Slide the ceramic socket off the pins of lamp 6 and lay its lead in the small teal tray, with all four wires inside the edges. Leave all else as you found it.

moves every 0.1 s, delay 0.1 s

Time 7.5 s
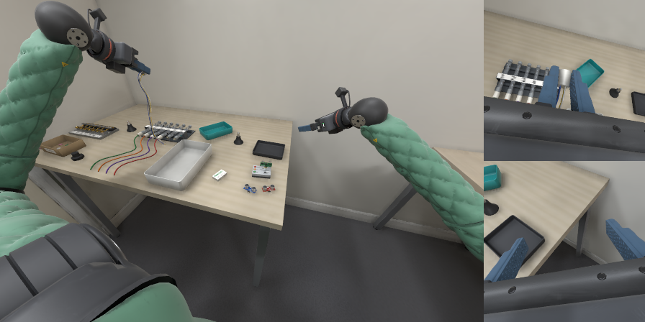C538 R571570406467551579588486545110e660603277 L415522413524551582596500472017e331584317

hold
hold
hold
hold
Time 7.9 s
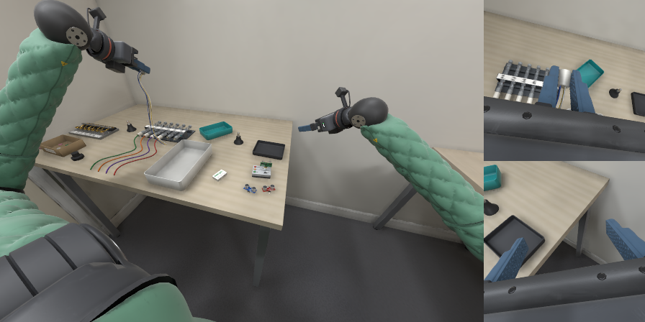C538 R572570405467551579588486545110e660603277 L415522413524551583596500472017e331584317

L503498500
L506498503500501500500
L511498507500503500500
L516499512500505500500
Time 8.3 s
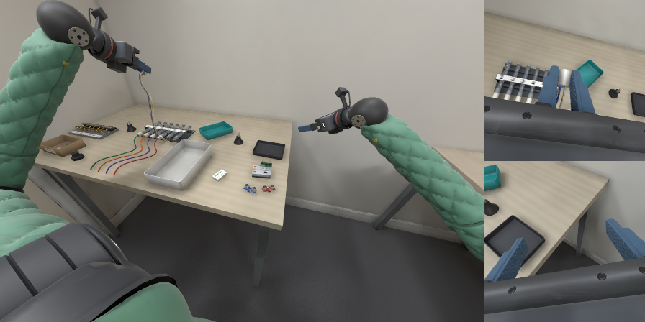C538 R572570406467551579588486545110e660603277 L417522414525551582596500471017e331582318

L522498517500507500500
L527498521500508500500
L533498526500510500500
L539499530500512500500
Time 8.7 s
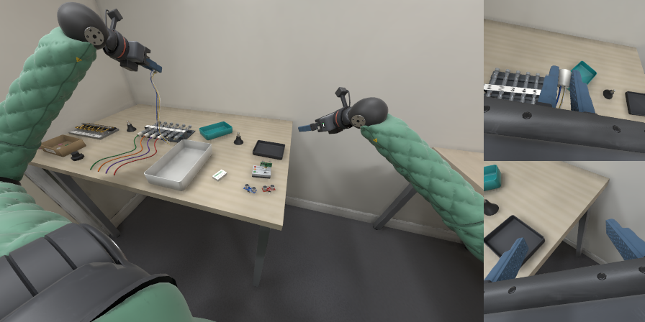C538 R572570406467551579588486545110e660603277 L426522423533552579592500462017e331571322

L542498533500513500500
L543498535500513500500
L544498536501514500500
L544499535501514499500e515440519
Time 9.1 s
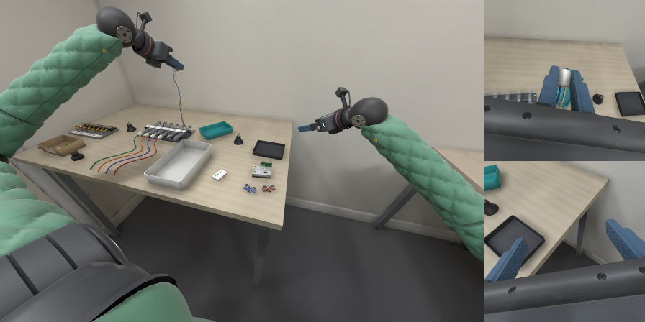C538 R572570405467551579588486545110e660603277 L444523438546553571584500445017e333549328

L543498535500513499500e521442523
L544499535500513500500e527441526
L543500534500513500500e531445527
L539503531501512500500e532457527
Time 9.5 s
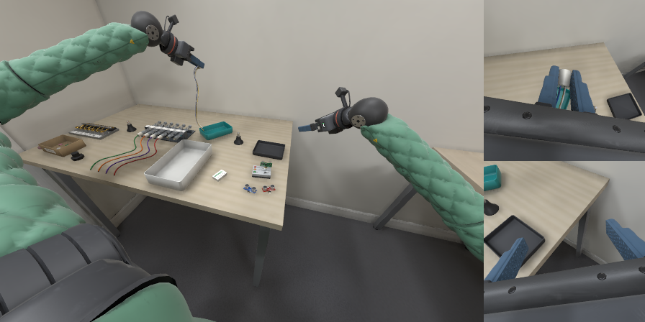C538 R572570405467551579588486545110e660603277 L462523453559553561572500430017e343526337

L534508527500510500500e531470527
L529512522500509500500
L522517516500507500500
L517522512500505500500
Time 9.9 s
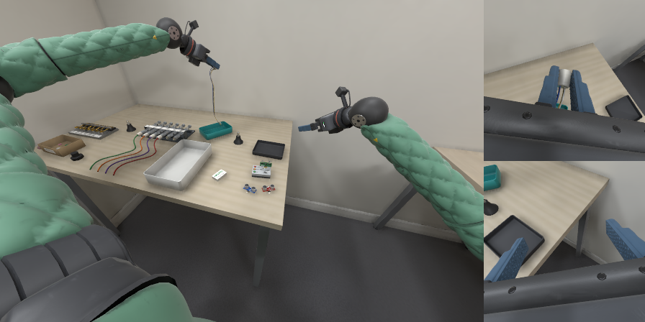C538 R571570405467551579588486545110e659603277 L475528464567554551561500421017e352517346

L508526506500503500500
L501530500500502501500
L492533494500501501500
L487535490499500501500
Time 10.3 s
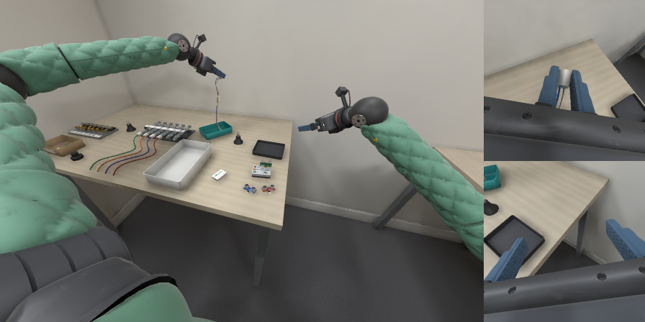C538 R571570405467551579588486545110e659603277 L477540467569554548558500418017e352520347

L483535488499500501500e489522496
L484535487e489523495
L485538487e490522495
L489537487e492518495
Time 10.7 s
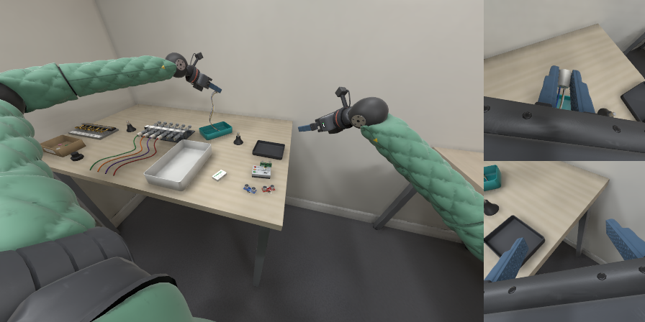C538 R571570405467551579588486545110e659603277 L471556463568555548558500418017e346530343

L492538488499500501500e495516498
L497539488e498511500
L502539489499500501500e501507503
L508537489499500502500
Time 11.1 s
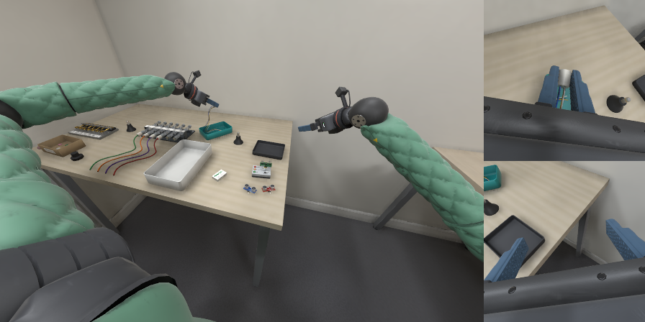C538 R571570405467551579588486545110e659603277 L468573458568556547558499418017e343537341

L512538491
L514535494499500502500
L515533497498500503500
L515530499
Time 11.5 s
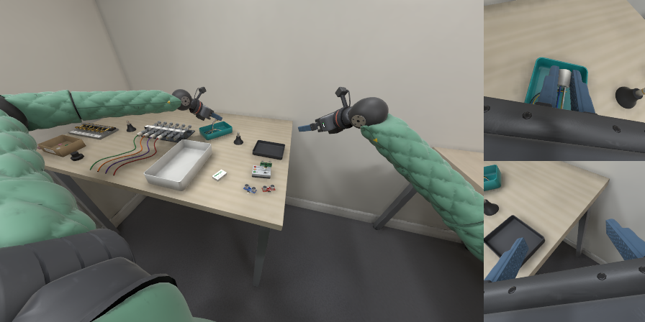C538 R571570405467551579588486545110e659603277 L473589456566559546558499418017e347534345

L512526501499500502500
L508519501
L505512500
L503505500
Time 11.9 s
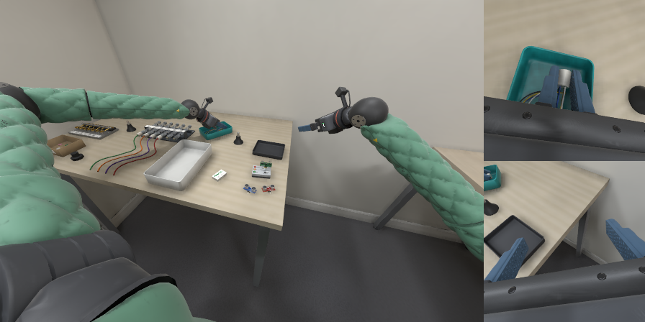C538 R571570405467551579588486545110e659603277 L477600457565561545558499418017e351531349

L502501499
L501499498
hold
hold
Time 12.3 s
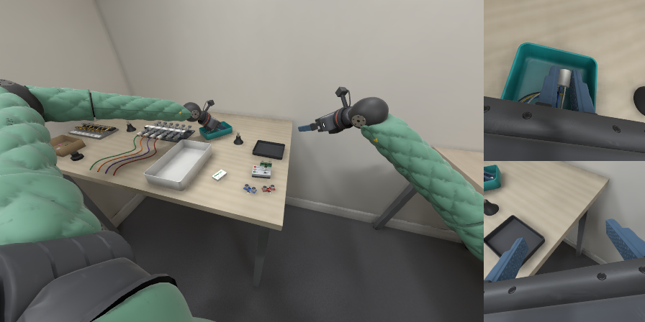C538 R571570405467551579588486545110e659603277 L478601457565561545558499418017e352531350

L500498498500500500510
hold
hold
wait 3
L500497499
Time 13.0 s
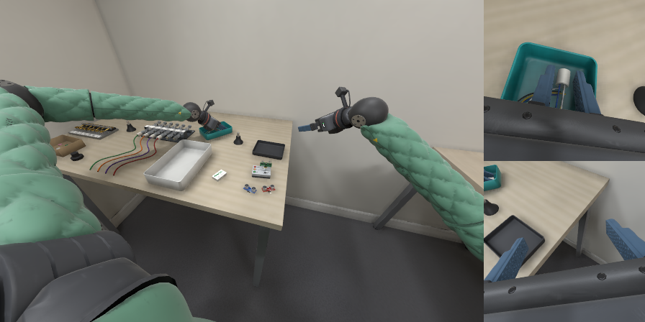C538 R571570405467551579588486545110e659603277 L478601457565561545558499418027e352531350

L500493498
L498487496
L495477494e497502497
L492469493500500500512e493503493
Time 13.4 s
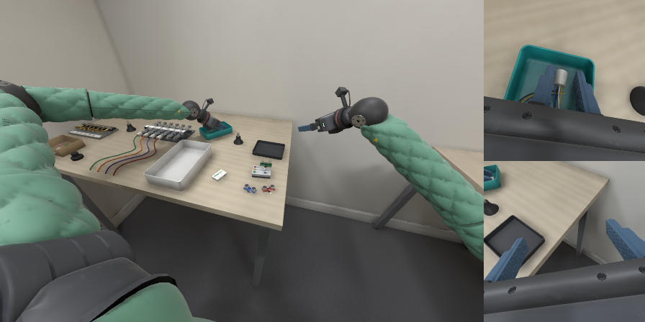C538 R571570405467551579588486545110e659603277 L477597456565561545558499418027e350532348

L488464489e489507489
L483462486501500500534e484512484
L476461481501500499500
L472461479502500499522
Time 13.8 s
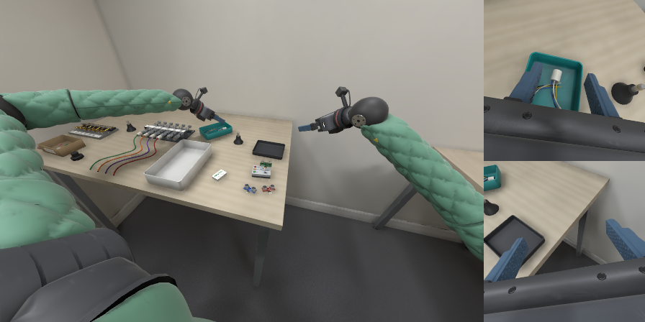C538 R571570405467551579588486545110e659603277 L470582451565560546558500418061e342538339

L470463477501501498500
L473465479501501498509
L480474484
L488483489501500500500
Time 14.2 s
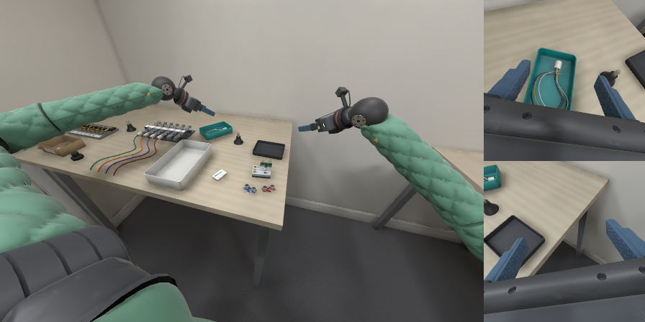C538 R572570405467551579588486545110e660603277 L459569443567558547557500418090e334553329

L495491494
hold
hold
hold
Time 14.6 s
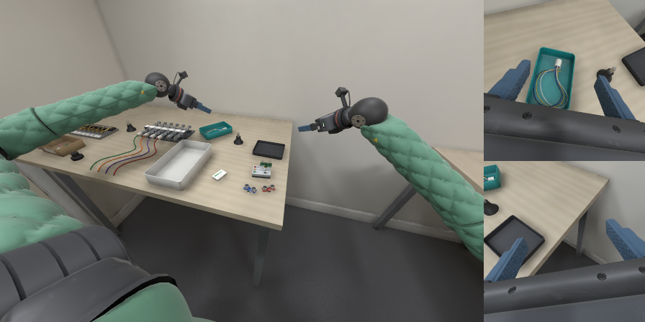C538 R571570405467551579588486545110e659603277 L457567442566558547557500418090e333555327

hold
L500498498
hold
hold
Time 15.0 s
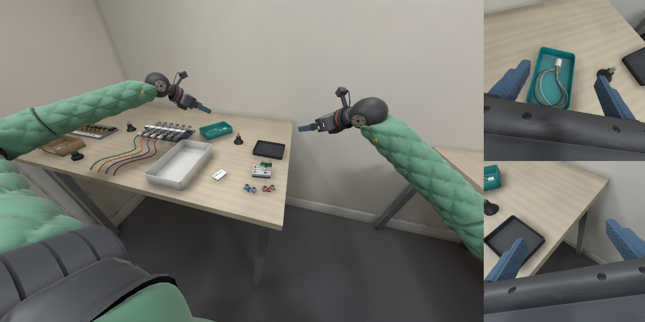C538 R571570405467551579588486545110e660603277 L457567442567558547557500418090e333555327

hold
hold
hold
hold
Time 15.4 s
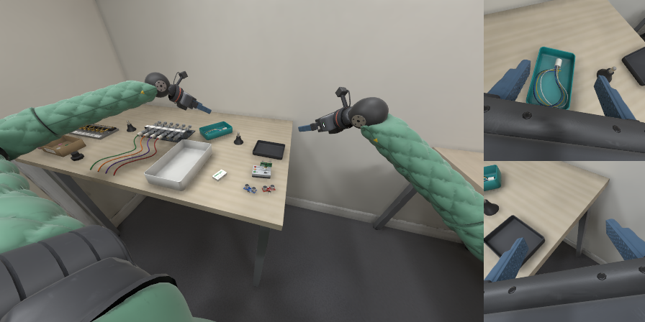C538 R571570405467551579588486545110e660603277 L457567442567558547557500418090e333555327

done
